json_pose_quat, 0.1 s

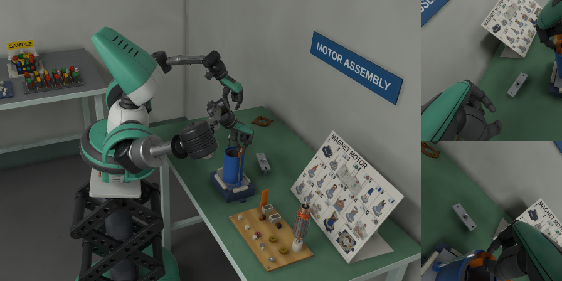R 469 -54 189, 5 -10 -99, 96 26 3, 1, tips 15 36 125, 16 58 125, 6 46 62, -10 43 56, -22 42 51. L 478 182 242, 0 -1 -100, -91 42 0, 8, tips 15 -31 124, 15 -63 126, 7 -44 74, -10 -40 66, -22 -39 59. Base. Camera 75 -1472 1161, 16 83 -54, 99 -17 3
{"right": {"position": [0.469, -0.054, 0.189], "rotation": [0.051, 0.607, 0.793, -0.023], "gripper": 0.001, "thumb": [0.015, 0.036, 0.125], "index": [0.016, 0.058, 0.125], "middle": [0.006, 0.046, 0.062], "ring": [-0.010, 0.043, 0.056], "little": [-0.022, 0.042, 0.051]}, "left": {"position": [0.478, 0.182, 0.242], "rotation": [0.002, 0.540, -0.841, 0.003], "gripper": 0.008, "thumb": [0.015, -0.031, 0.124], "index": [0.015, -0.063, 0.126], "middle": [0.007, -0.044, 0.074], "ring": [-0.010, -0.040, 0.066], "little": [-0.022, -0.039, 0.059]}, "base": [0.000, 0.000, 0.000]}

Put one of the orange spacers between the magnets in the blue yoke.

{"right": {"position": [0.470, -0.054, 0.188], "gripper": 0.003, "thumb": [0.015, 0.034, 0.125], "index": [0.015, 0.061, 0.125]}, "left": {"gripper": 0.007, "index": [0.015, -0.062, 0.125], "little": [-0.021, -0.039, 0.059]}}
